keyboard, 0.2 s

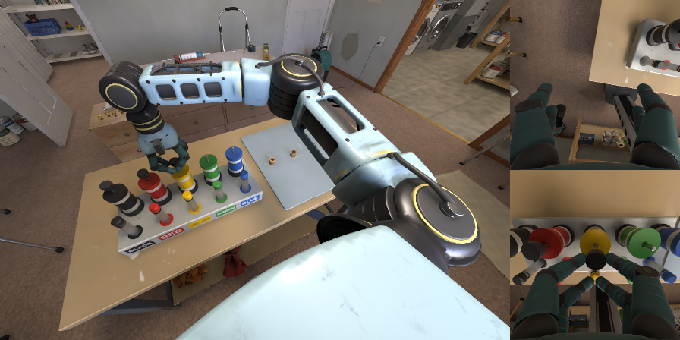R -228 372 309, 1 100 0, 90 -1 43, 22, tips 18 -18 131, 19 21 131, -19 8 128, -19 -9 128. L -519 267 32, 0 100 0, 81 0 58, 112, tips 19 66 131, 19 -66 131, -19 -66 131, -19 66 131. Base. Head -35 52. Camera 590, 0 79 62, 100 0 0

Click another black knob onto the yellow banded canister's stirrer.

R> a1 f4 w1 x16
